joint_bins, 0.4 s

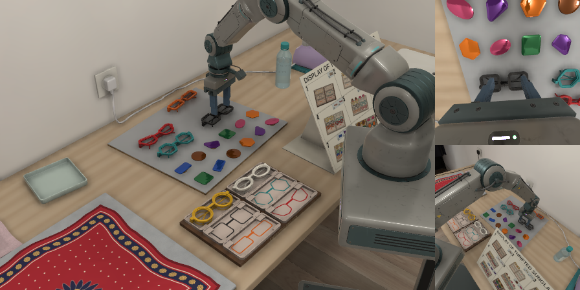R joints 32 64 -9 72 11 46 -21, 563 -377 844, -1 1 -100, 39 92 0, 58. Torso joints 600. Base. Camera 237 992 1719, 19 -78 -59, -97 -23 -2

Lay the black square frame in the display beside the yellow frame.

132 140 128 107 127 137 127 135 128 128 128 128
